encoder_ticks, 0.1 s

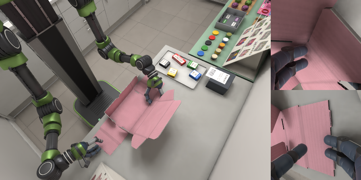R joints 27 19 88 84 -113 96, 558 -256 41, 15 61 -78, 2 -79 -61, 26, tips 0 -22 146, 12 21 147, -12 21 147. L joints 1 4 108 19 -48 -150, 630 120 28, 40 -61 -69, 91 37 20, 30, tips 0 27 145, 12 -21 145, -12 -19 146. Torso joints 556. Base. Camera 850 -193 844, -38 33 -87, 76 64 -9
2355,2269,3048,3009,759,3143,26,0,-22,146,12,21,147,-12,21,147,2062,2093,3276,2268,1505,340,30,0,27,145,12,-21,145,-12,-19,146,556,0,0,2048

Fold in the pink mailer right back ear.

2356,2268,3051,3010,759,3144,25,0,-23,146,12,21,147,-12,21,147,2061,2091,3279,2265,1510,342,31,0,27,145,12,-22,146,-12,-20,147,556,0,0,2048
